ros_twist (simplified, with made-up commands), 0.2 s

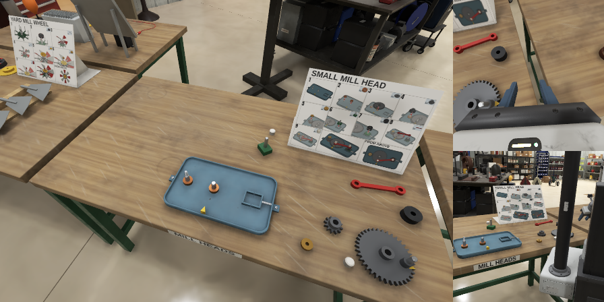R 557 91 93, 52 37 -77, 59 -81 0, 46. Base. Head 65 49. Camera -44 221 669, 28 60 -75, 91 -42 0

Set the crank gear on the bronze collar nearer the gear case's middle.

twist: {linear: {x: -0.054, y: 0.060, z: 0.010}, angular: {x: 0.10, y: -0.09, z: 0.68}}
gripper: {position: 0.046}
cmd_vel: {linear: {x: 0.000, y: 0.000}, angular: {z: 0.00}}
head: {pan: 0.00, tilt: 0.00}
